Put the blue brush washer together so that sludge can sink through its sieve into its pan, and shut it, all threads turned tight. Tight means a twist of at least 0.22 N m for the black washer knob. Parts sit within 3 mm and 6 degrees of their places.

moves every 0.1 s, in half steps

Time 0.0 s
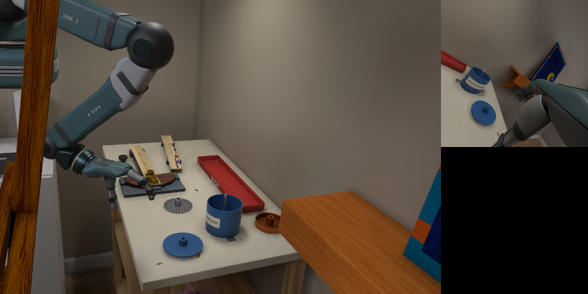C521 R455623462547588495586453481096t515488623i521606624m504606625e466527456

hold
Rm500498500
Ri498500500m500481499
Ri496500500m500456485
Ri495500500m501444462
Ri496500500m502457456
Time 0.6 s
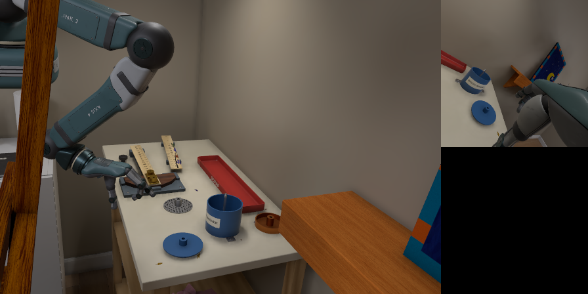C521 R455623462547588495586453481077t515488623i517605624m505554602e466527456

Rm502480467
hold
Rm501498493
Rt500501501i500498501m500500495
R513498501t500511501i500483501
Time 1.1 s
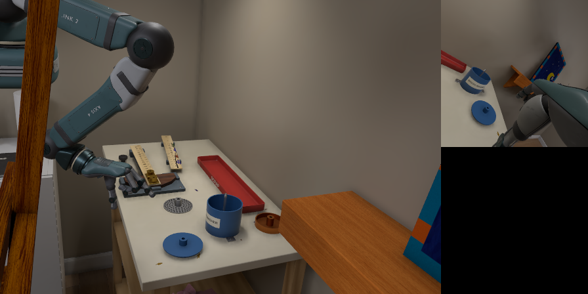C521 R455623462547588495586453481071t515488623i516604624m506543575e466527456

R533498502501498501500t500512501i500484501
R557496505503496505500t500513501i500487500
R577494510505494507500t500509501i500489500
R594494515505492507500i499487500
R604494518505492507500t500503498
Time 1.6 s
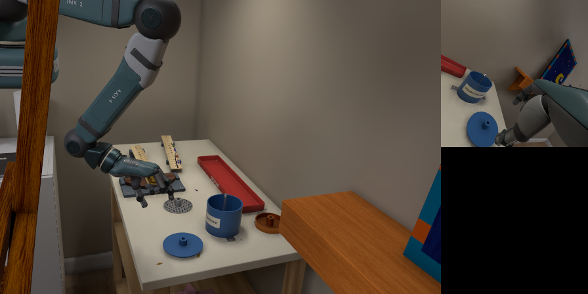C521 R471623464544590499589457483044t515504625i515582626m506544574e469513460

R609494522505492507500t500507499i500495500
R609496528505492507500t500510500i500498500
R608498532503492505500t500511500
R607500534503492505500t500502500i500495500
R605504538503492505500t501512498i502484497m500500498
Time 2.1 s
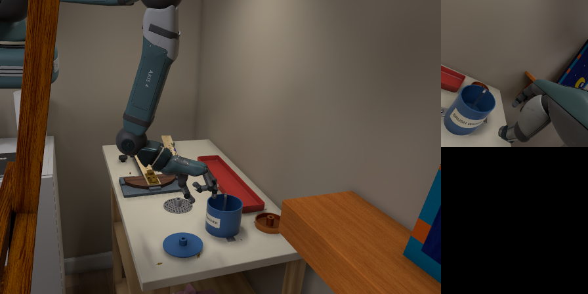C521 R502623472538592506592463489030t515514625i515574625m506544574e469498468

R606506541505494507500t500500499i500499500m500499500
R604506542505494510500t501513498i501492498m500500499
R604506545502494515500t499499501i499509502m500500501
R603506550503492521500i499506501
R602506554502494528500
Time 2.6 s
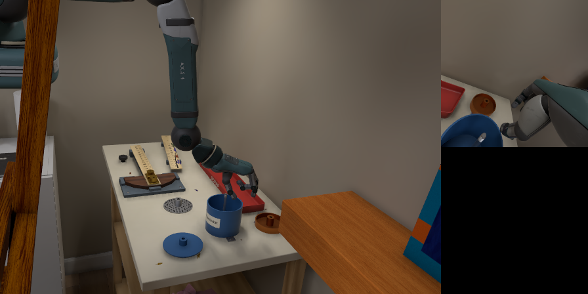C521 R530625485524596511597476494025t515519624i515574626m506544574e469496475

R601512555502494531500
R595522556500494533500
R581542551499496528500
R560564541498496523500
R535574524499498513500
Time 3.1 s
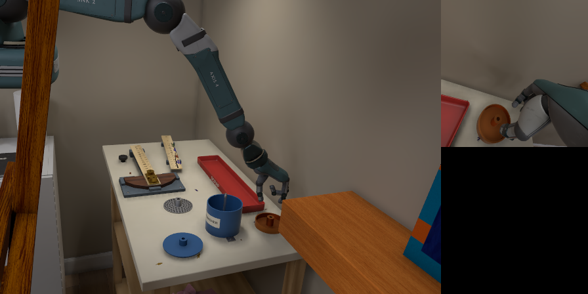C521 R550636497499599511600502498026t515518625i515575626m506544574e469510481

R515568511500500506500
R503546503
R500522500
hold
hold
R499502499t500503500i500498500
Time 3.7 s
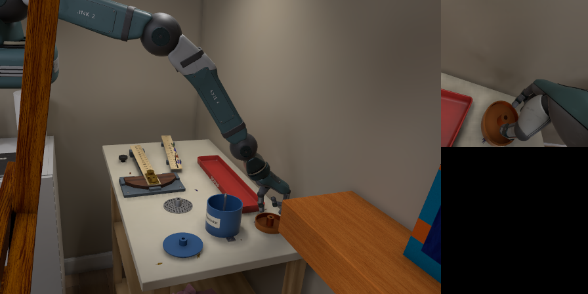C521 R551644498498599512600503498026t515518625i515575626m506544574e468523481

R500512500t500507500i500494500
R500526500
R500534500t500506500i500494500
R501530499t500505500i500494500
R501518499t500505500i500494500
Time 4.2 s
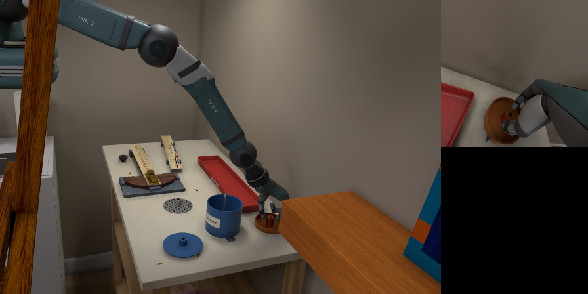C521 R551650498497599512600503498015t515526625i515568626m506544574e466531481

R500508500t500505500i500494500
Rt500505500i501493500
Rt500505500i501493500
Rt500503499i500496499
Rt501508497i501491496m500500498
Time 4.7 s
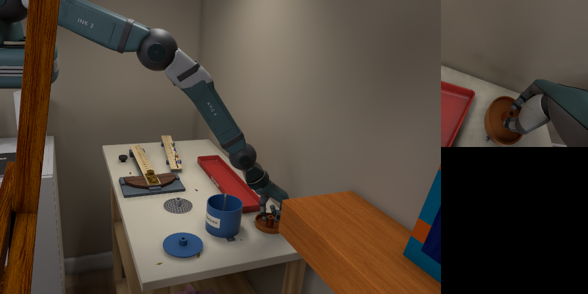C521 R551650498498599512600503498008t515530625i516563627m506544574e466532481

Rt501514495i502486494m500500497
Rt502517494i503484494
Rt501516495i502485495m500500497
Rm500500497
R500498500m500500497
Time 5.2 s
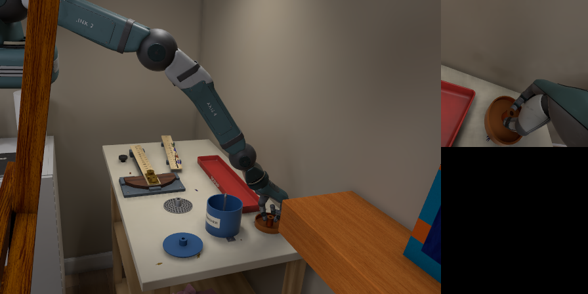C521 R551651498498599512600503498006t516531624i515561625m506544570e466532481

Rm500500497
R500496500
R500482500m500500497
R500462500
R503440500
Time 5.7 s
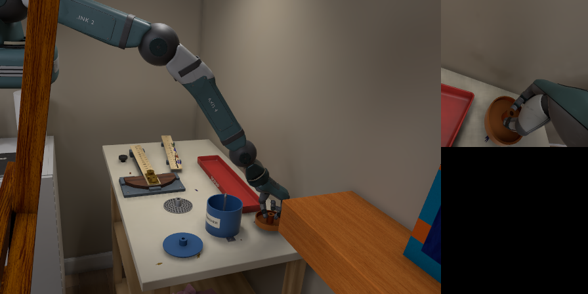C521 R551647498498599512600502498006t515531624i515561625m506544566e467527481

R500426500m500500497
R496412499
R486404498
R468406493
R451416489
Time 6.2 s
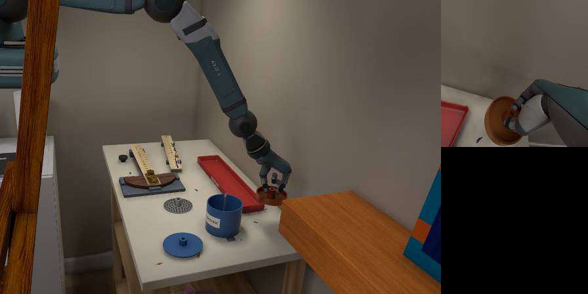C521 R548625497498599512600502497006t515531624i515561625m507544563e469501481

R428438484
R413462481
R404482478499502501500
R404494478
R413504481
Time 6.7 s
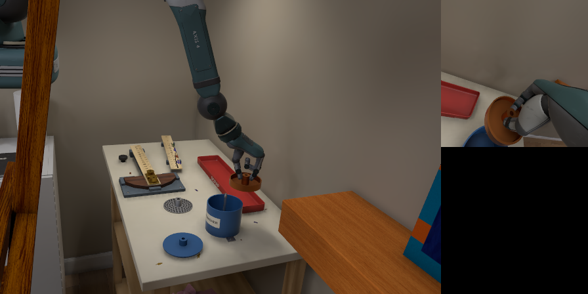C521 R526615492499599511600502497006t515531624i515561625m507544563e465481480

R428512484500502503500
R457522491
R480530495
R494522500
hold
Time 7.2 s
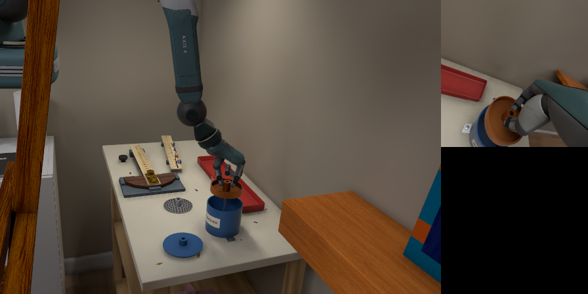C521 R516620490498599511600503496006t515531624i515561625m507544563e465483479

hold
hold
R499502499
R500506497
R500508497
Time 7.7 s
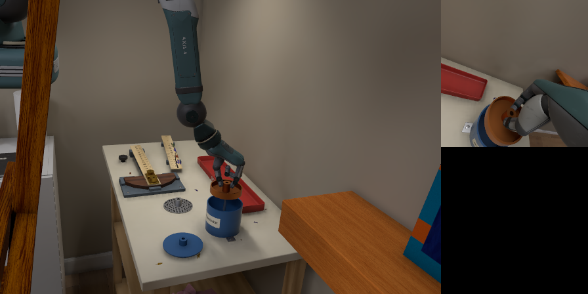C521 R515621490497599511600503496006t515531624i515561625m507544563e465483479

R500506500
R500506500
R500508500
R500508500
R500508500
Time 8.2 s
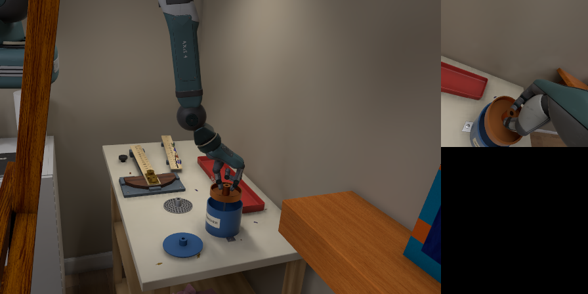C521 R515623490497599511600503496006t515531624i515561625m507544563e466485479

R500506500
hold
hold
hold
R500516500
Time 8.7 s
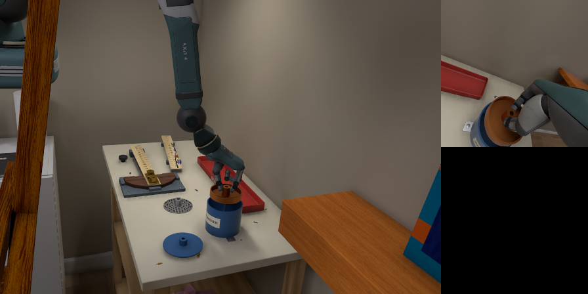C521 R516624490498599511600503496006t515531624i515561625m507544563e466486479

R500534500
R500548500
R500552500
R500556500
R500556500
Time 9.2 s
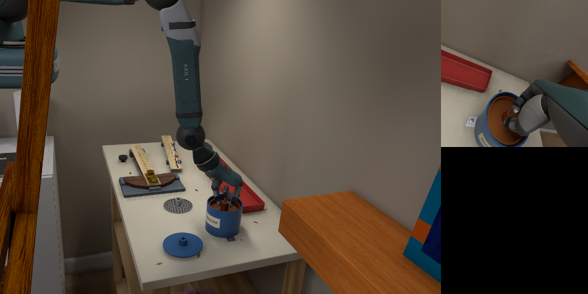C521 R516638490497599511600503496006t515531624i515561625m507544563e469498480

R499554499
R499552499
R500542500
R500532500
R500516500
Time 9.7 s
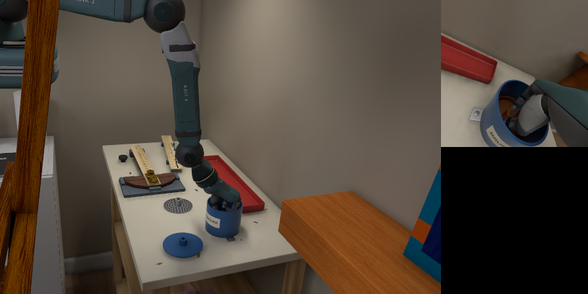C521 R515649490497599511600503496006t515531624i515561625m507544563e469510480

hold
R499500499
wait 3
Rt500508498i501492498
Rt499500500i500499500
Rt500498500i500502500
Rt500498500i500502500
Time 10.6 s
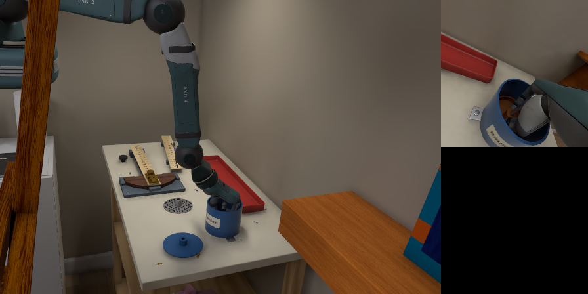C521 R515649490498599511600503496009t515529624i515563626m506544563e469511480

hold
hold
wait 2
R500490500
R500474500
R500456500
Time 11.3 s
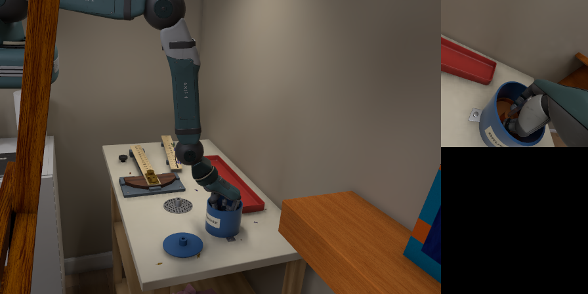C521 R515646490498599511600503496010t515529624i515564626m506544563e469508480

R500440500i500501500m500500501
R500428500m500500504
R500422500500500500500
R500426500t500499500m500499508
R500434500
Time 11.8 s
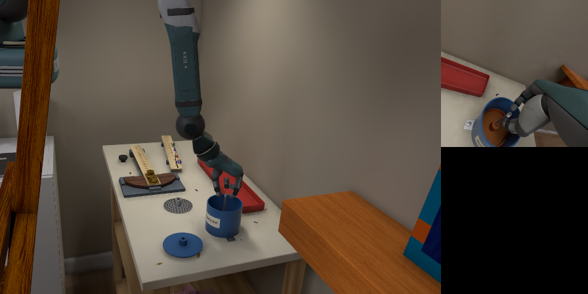C521 R515627490498599511600502496011t515529624i515565626m507543569e467491479

R501454501m500501504
R501478501m500500502
Rm500500502
Rm500500502
hold
R493502507500498500500t500490500i500510500
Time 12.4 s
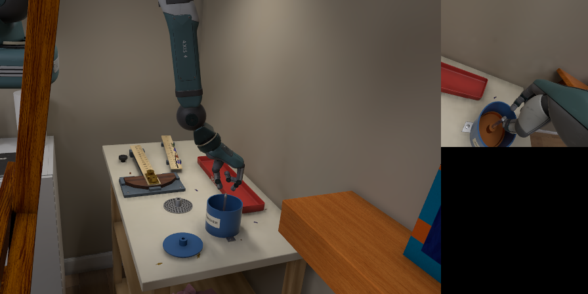C521 R515623490498599511600503496011t515528624i515565626m507543573e466485479

R481506521500496500500
R464510537501492499500t500491500
R448514550501488499500
R433518560501484499500
R423520565501482499500
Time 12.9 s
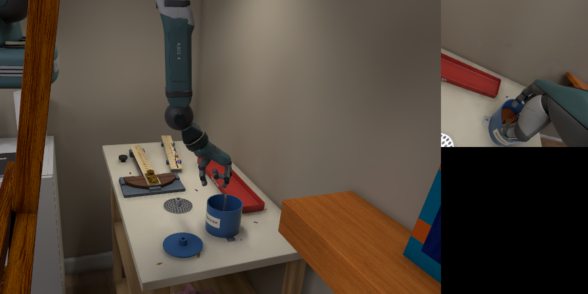C521 R505626500498599511600502504026t515518624i515575626m507544574e465486487

R416524567501480499500
R411530563501480499500
R415542556501482499500
R426554544503484500500
R446562530503490500500
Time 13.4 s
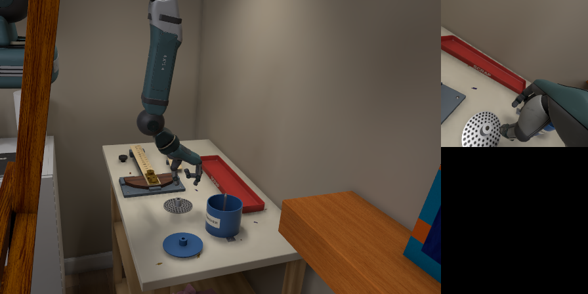C521 R484635515497599512598500521027t515518624i515575626m507544574e463495501

R468560517501494501500
R485544508
R496520504
hold
R500500500
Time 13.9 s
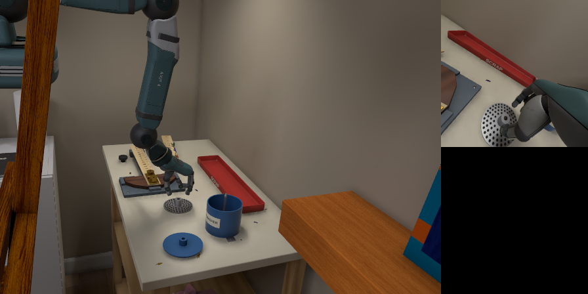C521 R479645517496599512597501523027t515518624i515575626m507544574e463505504

hold
R500506500t500506500i500494500
R500520500
R500530500i500494500
R501532499t500504500i500494500
R500526497t500504500i500494500
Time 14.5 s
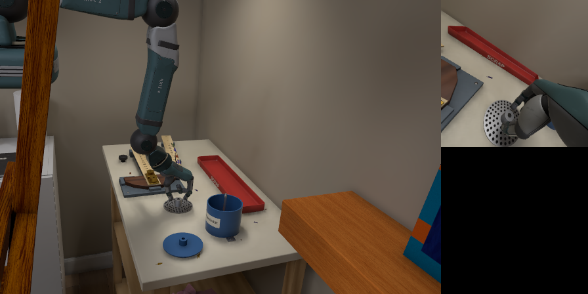C521 R479650517496599512597501523017t515524624i515569626m507544574e463510504

Ri500494500
Rt500504500i500494500
Rt500504500i500494500
Rt500504500i501493500
Rt500502500i501495499
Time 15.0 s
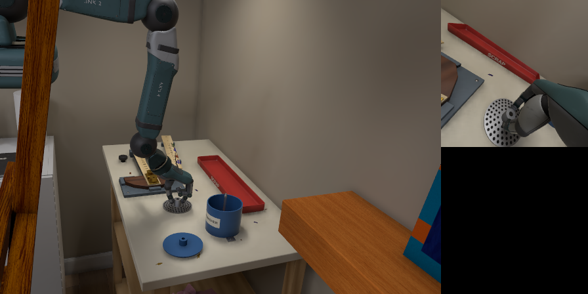C521 R479651517496599512597501523010t515528625i515562626m507544574e463512504

R500500500t501508498i502490497m500500498
Rt501515496i502486494m500500497
Rt501517495i502485494m500500497
Rt501516496i502486495m500500497
Rt501510498i501491498m500500497
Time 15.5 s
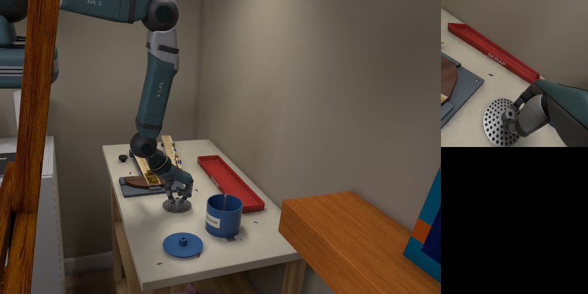C521 R479652517496599512597501523008t515529624i516559625m507544571e463512504

Rt501508498i501493498m500500497
Ri501492498m500500497
R500490500m500500497
R500470500m500500497
R500446500
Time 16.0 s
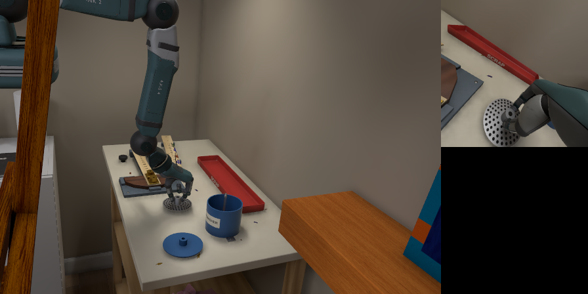C521 R479649517496599512597501523008t515529624i515560626m507544566e463509504

R500424500m500501498
R505408497t501510498i502490497m500501498
R514400494500502500500t501512497i502488496
R532402485500506500500t501513497i502487496
R554414473500512500500t501514496i502485495m500500499
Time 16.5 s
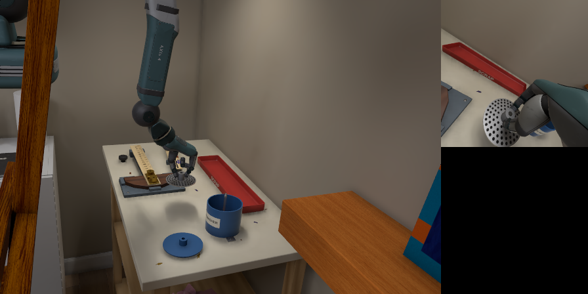C521 R481628516497599512598500522009t515529624i516560626m507545564e461486501

R571438459500516500500t502516495i503484494
R583464446500520500500t502517495i503483494
R589484437500520500500
R590494430500520500500
R582500429500520500500
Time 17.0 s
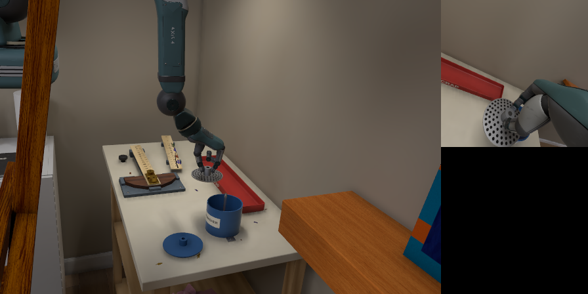C521 R504616501499599513600500504008t515530624i516559626m507545563e462477487

R570504431500518500500
R551514446499512499500
R528528469499506499500
R511528485
R504514493500502500500t502512497i502488496
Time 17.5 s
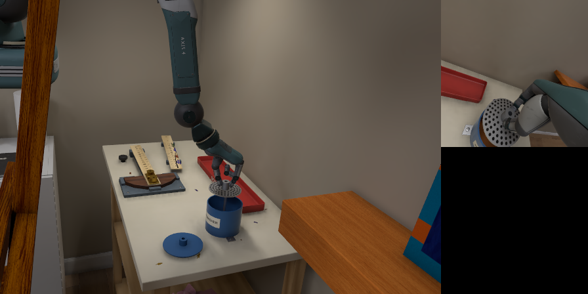C521 R515620491500599513600500495008t515530624i516559626m507545563e465483479

Rt501508498i501492497
hold
hold
Ri501492498
R503500497
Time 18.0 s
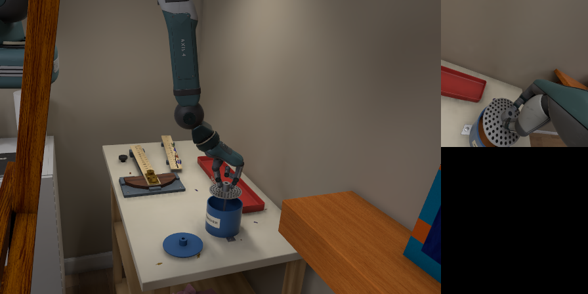C521 R515621490500599513600500494009t516529624i515560626m507545563e466484479

R503502497
R501506499
R500510500
R500510500
R500510500
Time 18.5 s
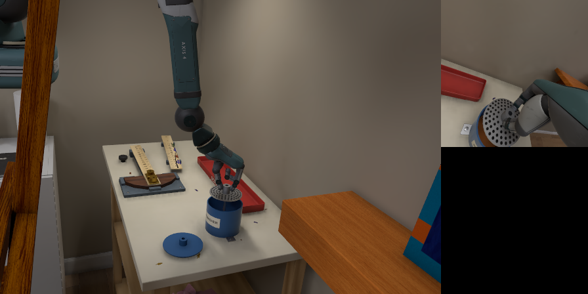C521 R516623490500599512600501494009t516529624i515560626m507545563e466486479

R500510500
R500508500
hold
hold
hold
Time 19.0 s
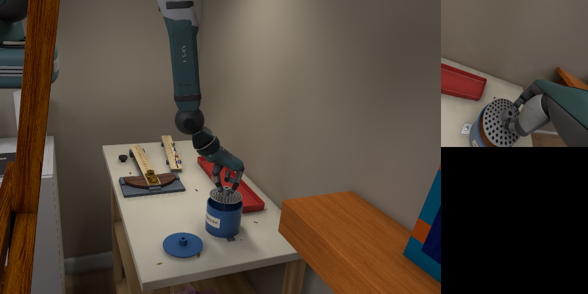C521 R516625490500599512600500494009t516529624i515560626m507545563e467487479

R499514499
R500532500
R500544500
R500550500
R499552499
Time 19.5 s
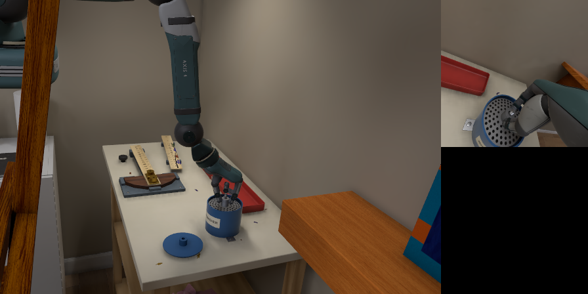C521 R516635490500599512600501494009t516529624i515560626m507545563e468495479

R500548500t500508498i502490497m500500501
R500540500
R500530500i502491497
Ri501491497
R499504499
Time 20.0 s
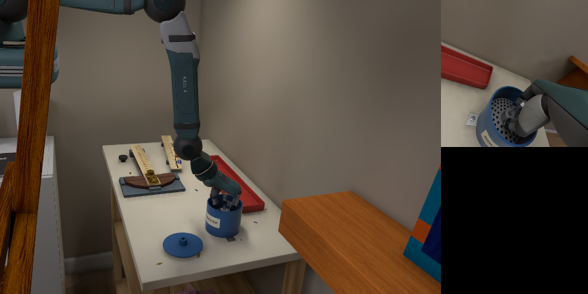C521 R516643490500599512600500494008t515529624i516560626m507545564e469504479

hold
hold
Rt501506499i501494499
Rt500502500i500498500
Rt500499500i500501500
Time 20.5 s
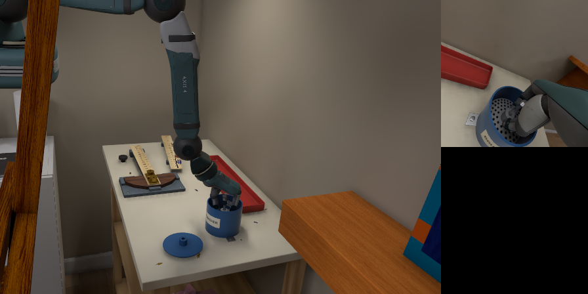C521 R516643490500599512600500494010t515528625i515561626m507545564e469504479

Rt500497500i500503500
Rt500495499i500505499
Rt500486500i500517499m500500503
Rt500490500i500514499m500499506
Rt500494500i500509500m499500506
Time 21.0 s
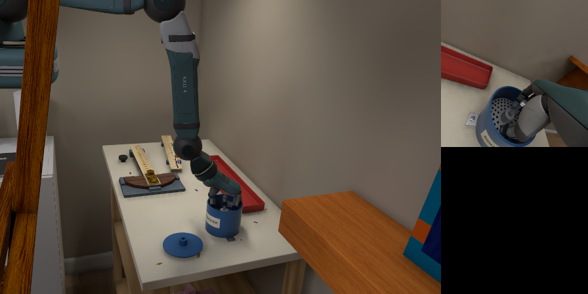C521 R516643490500599512600500494028t515517625i515576625m507544568e469504479

Rm499500506
Rt500501500m499499505
R500498500m500499504
R500482500
R500464500
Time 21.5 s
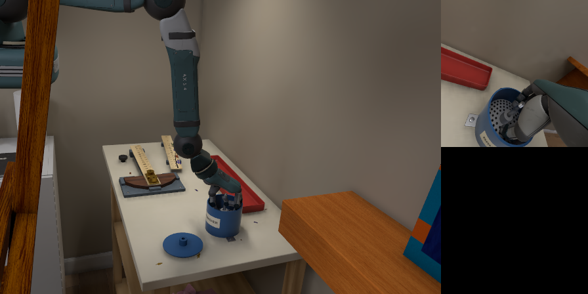C521 R516640490500599512600500494027t515518624i515576626m506543574e469503479

R500444500
R500430500
R497416495501502499500
R489414488504506498500
R474450469508516497500
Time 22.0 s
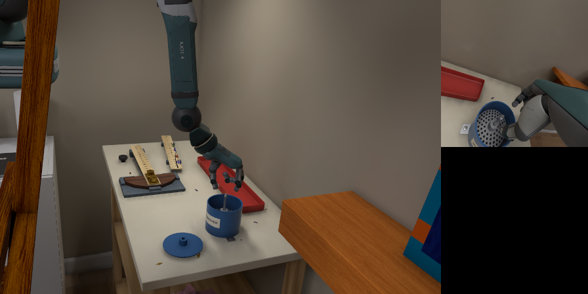C521 R514620488503599514600499491027t515518624i515576626m506544574e466485478

R459492450511524494500
R450520442515530492500
R449528443515530492500
R445530445514530491500
R443532446514530491500
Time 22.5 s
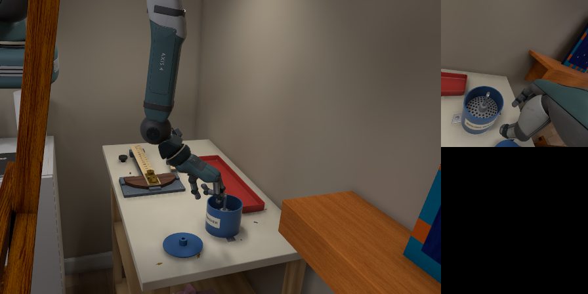C521 R501626474515596525593494464027t515518624i515576626m506544574e467489469

R443538449514530491500
R444546452514528491500
R448556459511524491500
R457564467509520492500
R473562479507514495500
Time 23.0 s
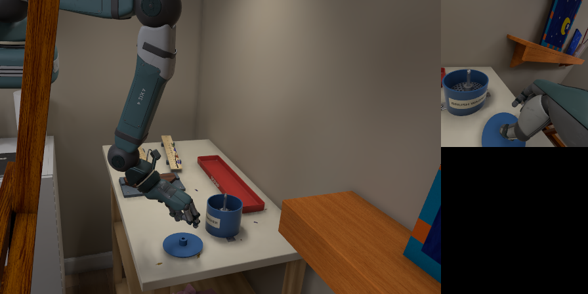C521 R489639464528591530583493444027t515518624i515576626m506544574e469507459

R488552489503508497500
R497528495
R497510497
hold
R500500500500500500500
R501502501t500505500i500495500
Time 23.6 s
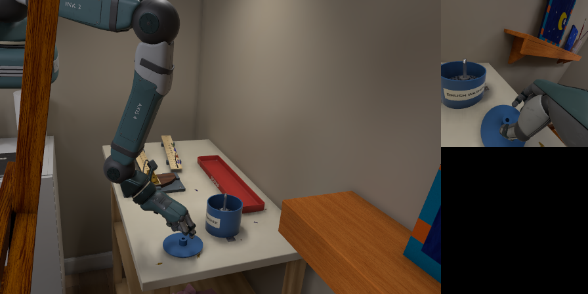C521 R488645463530590530581492442027t515518624i515576626m506544574e469515458

R501512501
R500524500t500505500i500494500
R500532500t500504500i500494500
R500530500t500504500i500494500
R500520500t500504500i500494500
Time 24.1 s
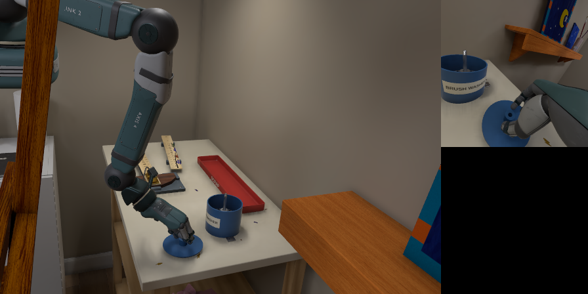C521 R488651463530590530581493442017t515524625i516568626m506544574e468521458

Rt500505500i500494500
Rt500505500i500494500
Rt500505500i500494500
Rt500505500i500499500
Rt499501500i500496499
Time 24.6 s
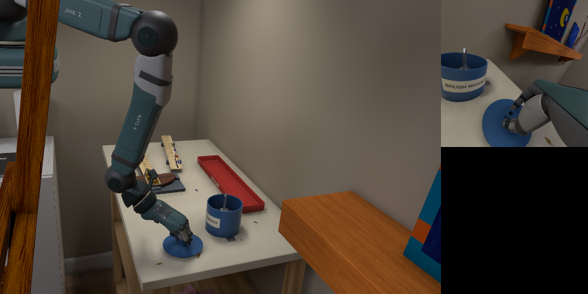C521 R488651463530590530581492442009t516529625i515563626m506544574e468522458

Rt500507498i501490497m500500499
Rt501514495i503482494m500500497
Rt501519494i504479492
Rm500500497
Rm500500497
Rm500500497
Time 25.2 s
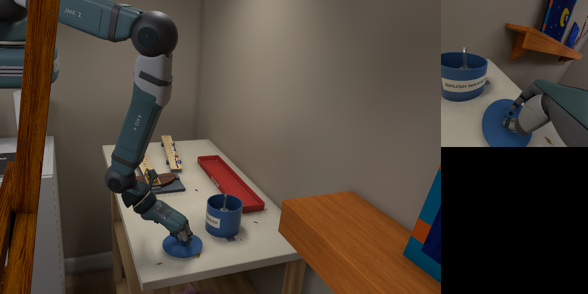C521 R488652463530590530581493442007t516530624i517561626m506544570e468522458

R500496500t500511497i501487496m500500497
R500482500t500508498i500490497m500500497
R500462500m500500497
R501442499t502509498m500500497
R501426501m500500497
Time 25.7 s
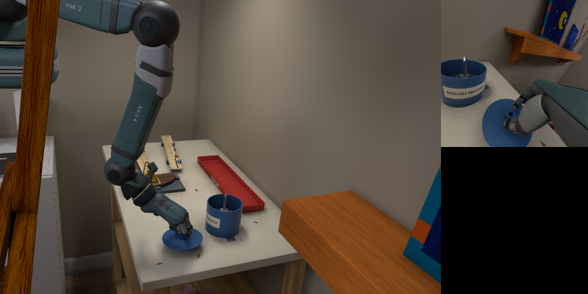C521 R488644463530591530581492442008t514529624i515561626m506544566e469515458

R506410505500498500500t503512497i502489497m500500497
R513402509500496500500t503514496i502487496m500501498
R527406521500494500500t503516495i503485495
R543418533500490500500t503517495i503483494
R558442549500486500500t503518494i503481493
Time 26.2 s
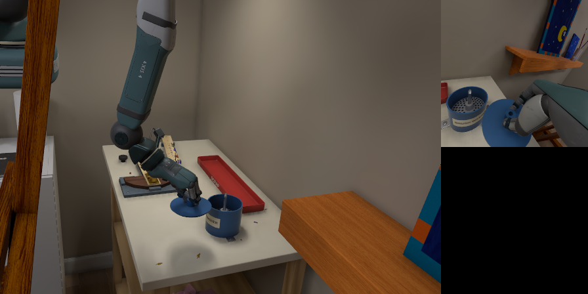C521 R493621467528591531584492446008t515530624i516561626m506545563e467490462

R570464563500484500500t503519494
R573484571500482500500
R571494574500482500500
R561502570501484499500
R549508560501488499500
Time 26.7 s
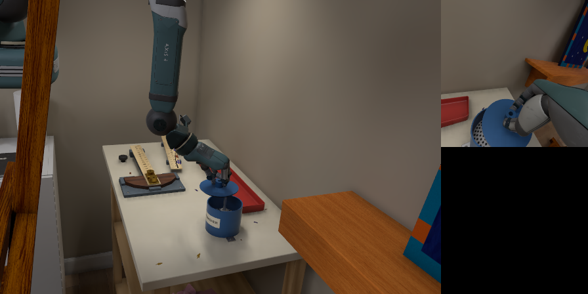C521 R511617485523591535591492459008t515530624i515560626m506545563e466485474

R528520538500492500500
R512528519
R503520505
R500508500
hold
